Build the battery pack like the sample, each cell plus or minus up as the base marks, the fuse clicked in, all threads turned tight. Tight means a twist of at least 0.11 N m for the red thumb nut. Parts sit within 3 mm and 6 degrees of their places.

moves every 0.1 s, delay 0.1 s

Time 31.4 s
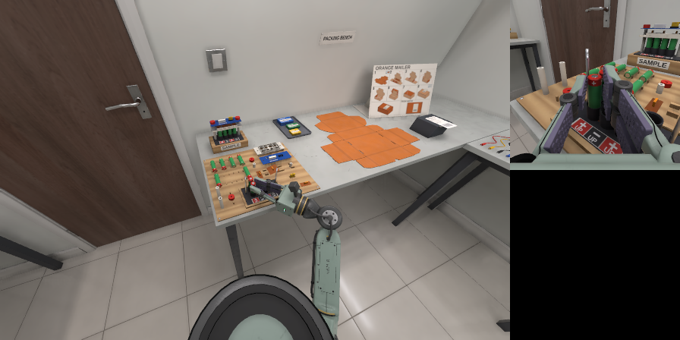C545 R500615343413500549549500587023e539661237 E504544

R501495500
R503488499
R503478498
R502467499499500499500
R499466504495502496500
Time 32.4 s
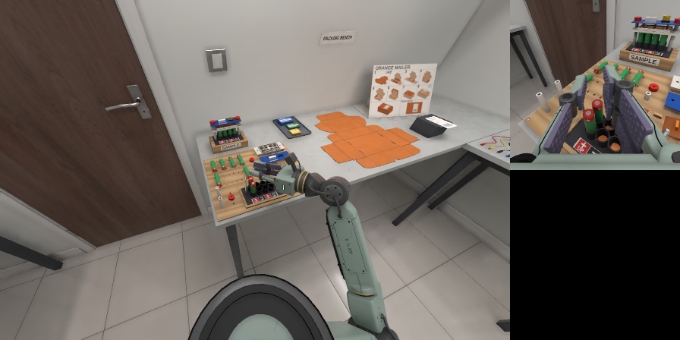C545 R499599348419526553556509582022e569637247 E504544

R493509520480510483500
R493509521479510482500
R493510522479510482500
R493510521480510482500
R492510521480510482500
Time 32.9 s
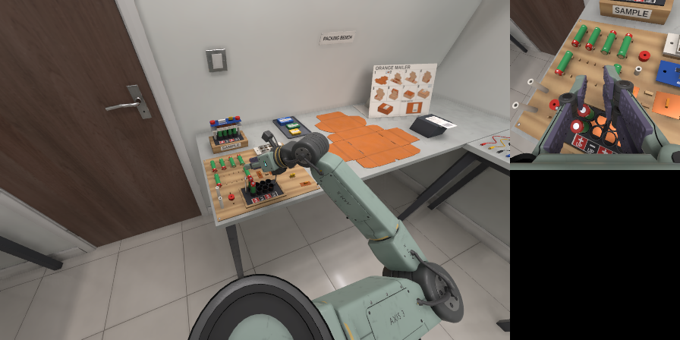C545 R495604360447572545575515564022e583595276 E504544

R492510522480510482500
R492510523480510482500
R492511522480510482500
R492511521480509482500
R492512520481508483500
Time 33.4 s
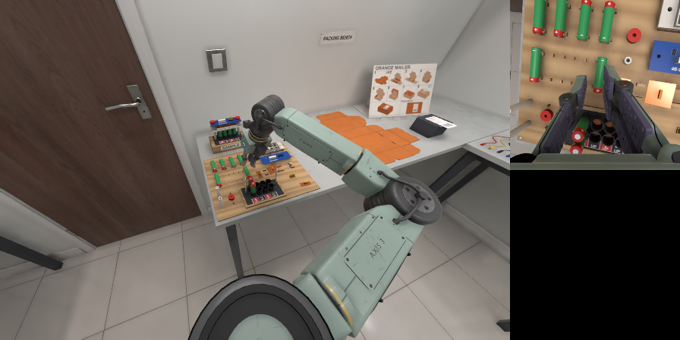C545 R491609371478595522588510547022e570573300 E504544

R494512517485507487500
R496513510491505492500
R499512505496502496500
R500508502
R500505501
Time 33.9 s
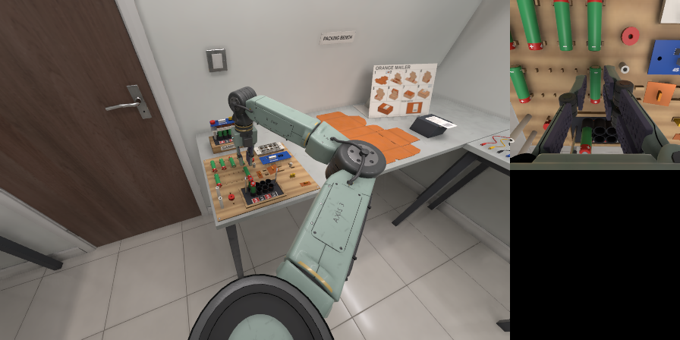C545 R488616378499600500593501536022e553566315 E504544

R500502500
hold
hold
R500507500500500499500
R500514500
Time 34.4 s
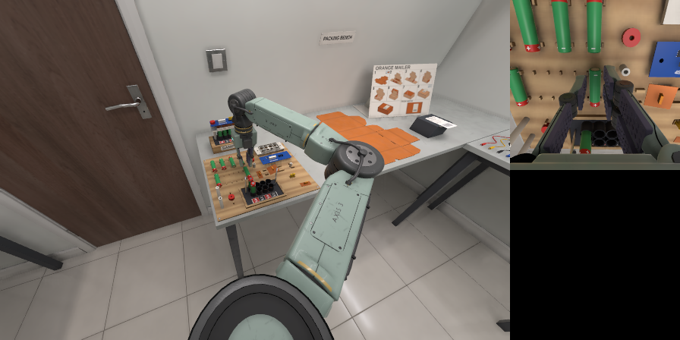C545 R488617378499600500593501536022e553566316 E504544

R499516500
R500513500
R500509500
R500505500
hold
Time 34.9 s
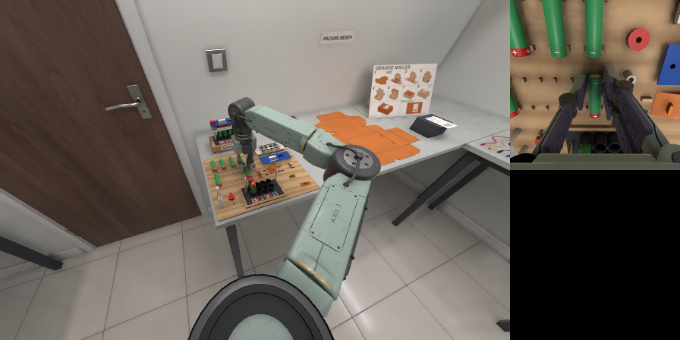C545 R488624378500600500593500536022e553569316 E504544

R500500500500500500488
hold
hold
hold
hold
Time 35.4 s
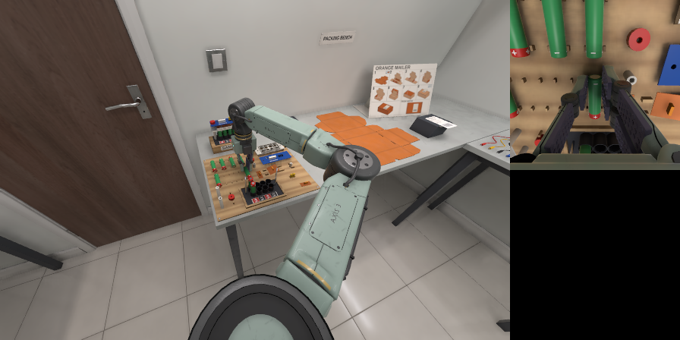C545 R488624378500600500593500536018e553569316 E504544

hold
R500499500
R500492500501500500500
R501484499502499502500
R503476495507496507500e518499486
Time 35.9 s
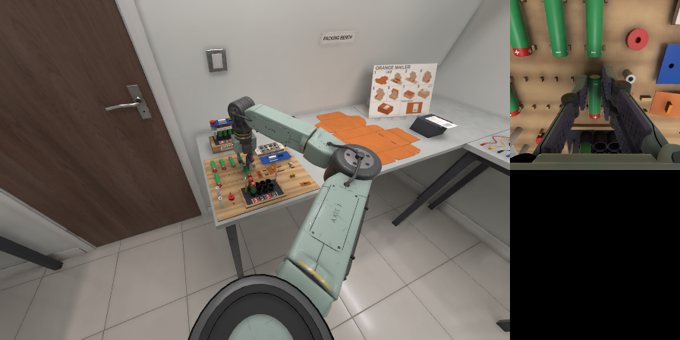C545 R488622378500600501593500536017e553569316 E504544

R505473490512494512500e532506474
R507475487515492515500
R507479485517490517500
R507481485518489519500
R508482484518489519500
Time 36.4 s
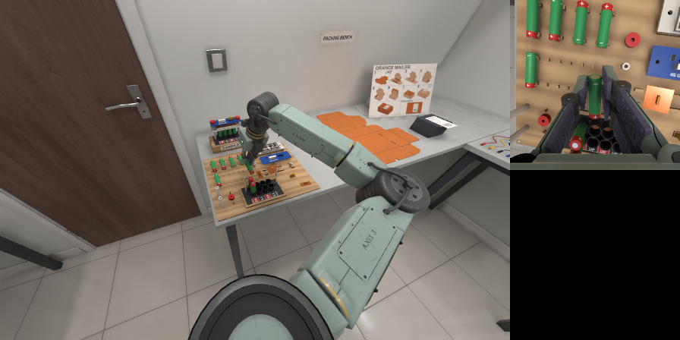C545 R491608372470592527584512552017e573576296 E504544

R509483484519490519500
R509483484519490519500
R509484485518489518500
R509485485519489518500
R509486485519490518500
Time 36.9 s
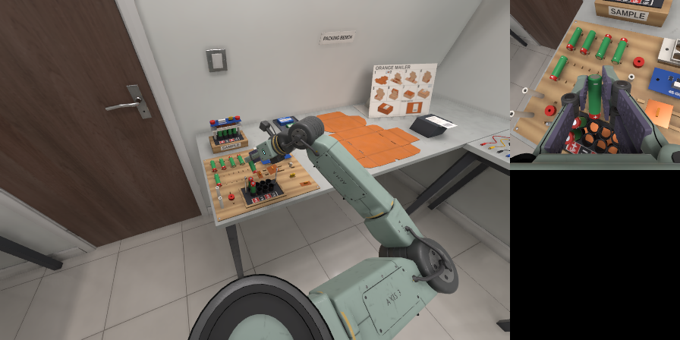C545 R496599363437563545567516572017e582604272 E504544

R510488484518490519500
R510490485518489519500
R510494485519489518500
R509501486519490517500
R509508486518490517500
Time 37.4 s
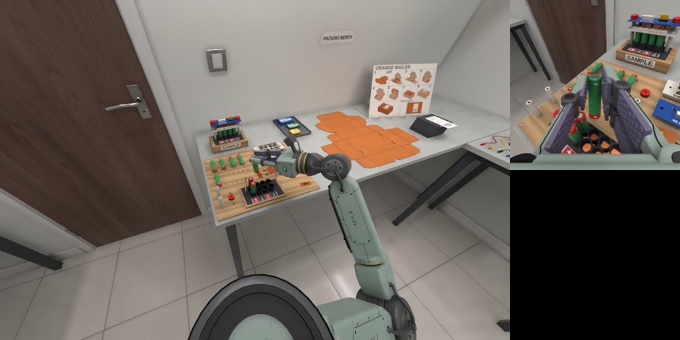C545 R501594356415525547550509586017e574630258 E504544

R507518490514492514500
R504527493509494509500
R501527496505496504500
R500520499
R500512500
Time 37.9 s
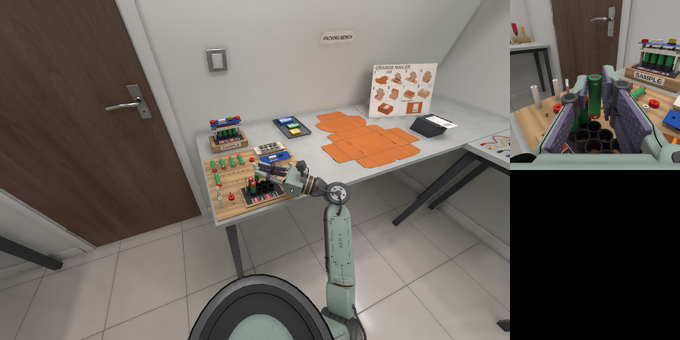C545 R504605351408499540540500592017e553652251 E504544

R500506500
R500503500
hold
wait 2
R500500500
R500502500
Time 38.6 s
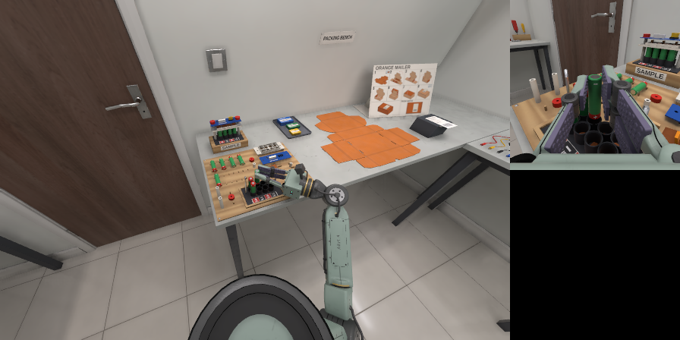C545 R504607352408500539539500592017e552653250 E504544

R500504499
R500505499
R500505500
R500505500
R500506500
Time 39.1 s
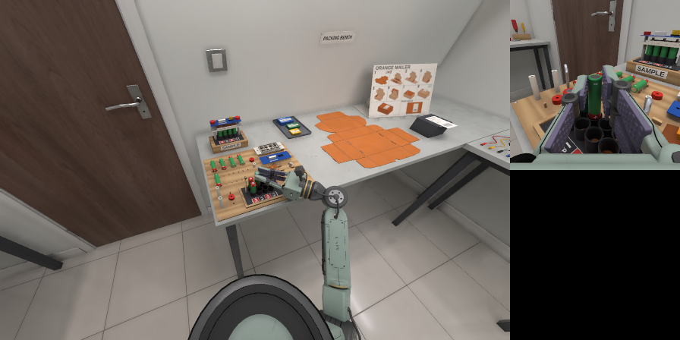C545 R504610351408500539539500592017e550654249 E504544

R500506500
R500505500
R500505500
R500505500
R500505500
